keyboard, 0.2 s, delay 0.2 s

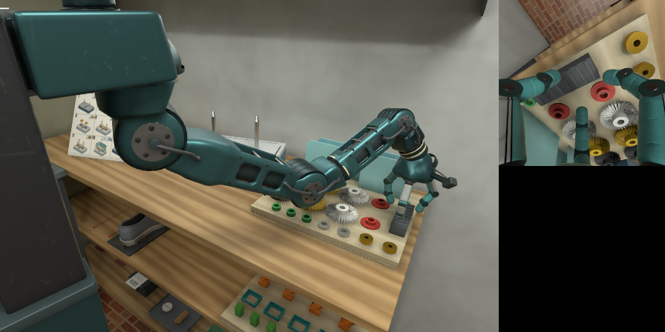R 407 464 674, 0 100 0, -100 0 8, 62, tips 0 -39 152, 34 20 152, -34 20 152. Base. Camera 1366, 0 45 89, 100 0 0

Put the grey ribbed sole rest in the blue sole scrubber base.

> f4
